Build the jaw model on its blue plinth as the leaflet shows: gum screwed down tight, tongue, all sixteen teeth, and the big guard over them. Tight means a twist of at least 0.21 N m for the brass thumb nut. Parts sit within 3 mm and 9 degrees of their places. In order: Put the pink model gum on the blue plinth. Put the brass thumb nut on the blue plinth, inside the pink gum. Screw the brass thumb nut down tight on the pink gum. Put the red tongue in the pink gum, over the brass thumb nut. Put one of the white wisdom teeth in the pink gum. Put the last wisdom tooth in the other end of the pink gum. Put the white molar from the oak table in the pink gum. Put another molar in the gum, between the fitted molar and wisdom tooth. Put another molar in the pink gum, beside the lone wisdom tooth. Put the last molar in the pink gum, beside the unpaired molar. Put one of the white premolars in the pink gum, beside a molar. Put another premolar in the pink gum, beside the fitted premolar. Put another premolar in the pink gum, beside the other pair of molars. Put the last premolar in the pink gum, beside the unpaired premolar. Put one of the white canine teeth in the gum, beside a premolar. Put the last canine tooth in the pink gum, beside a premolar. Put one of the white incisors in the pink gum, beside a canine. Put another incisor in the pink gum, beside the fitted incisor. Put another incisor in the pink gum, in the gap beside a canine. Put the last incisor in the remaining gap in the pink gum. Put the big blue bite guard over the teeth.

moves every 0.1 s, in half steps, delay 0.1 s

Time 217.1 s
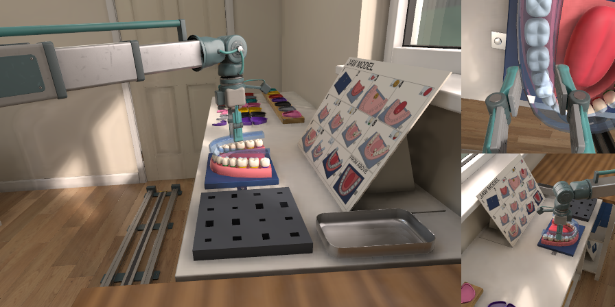C521 R500563455502600500525499403033e480507440

R499514498
R499514498
R500514500
R500514500
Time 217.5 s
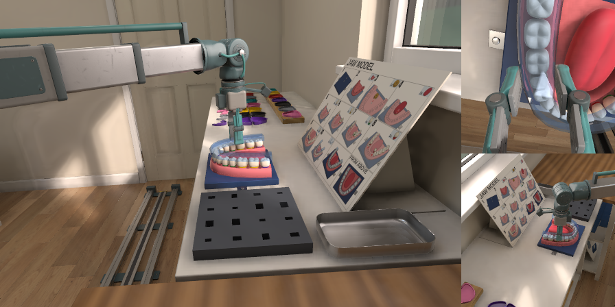C521 R500565454500600500528500404033e480509439

R500512500
hold
hold
hold
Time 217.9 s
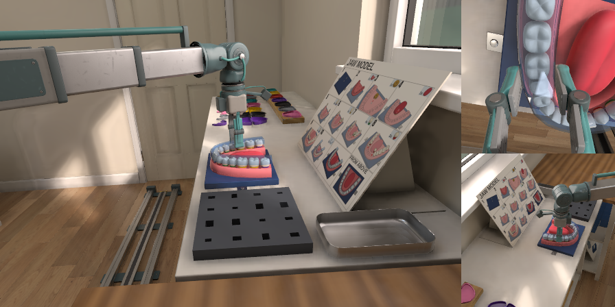C521 R500567454500600500528500404033e480510439

R500502500500500500512
hold
hold
hold
hold
